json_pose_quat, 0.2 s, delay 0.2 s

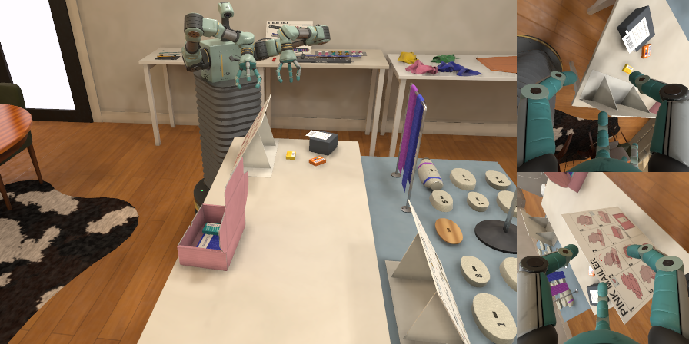R 484 -100 349, 62 -30 -72, -65 32 -69, 80, tips 0 -48 147, 41 24 146, -41 24 147. L 421 181 310, 36 -10 -93, 88 38 30, 86, tips 0 51 147, 44 -26 147, -44 -25 147. Base. Camera 2228 -999 942, -77 42 -48, 49 87 -2
{"right": {"position": [0.484, -0.100, 0.349], "rotation": [0.199, -0.492, 0.786, -0.316], "gripper": 0.080, "thumb": [0.000, -0.048, 0.147], "index": [0.041, 0.024, 0.146], "middle": [-0.041, 0.024, 0.147]}, "left": {"position": [0.421, 0.181, 0.310], "rotation": [0.179, 0.554, 0.811, 0.061], "gripper": 0.086, "thumb": [0.000, 0.051, 0.147], "index": [0.044, -0.026, 0.147], "middle": [-0.044, -0.025, 0.147]}, "base": [0.000, 0.000, 0.000]}

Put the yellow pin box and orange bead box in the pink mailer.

{"right": {"position": [0.483, -0.099, 0.349], "thumb": [0.000, -0.049, 0.147], "index": [0.042, 0.024, 0.146], "middle": [-0.042, 0.024, 0.147]}, "left": {"position": [0.420, 0.181, 0.310], "thumb": [0.000, 0.051, 0.146], "index": [0.045, -0.026, 0.147], "middle": [-0.045, -0.025, 0.147]}, "base": [0.022, 0.086, -0.059]}
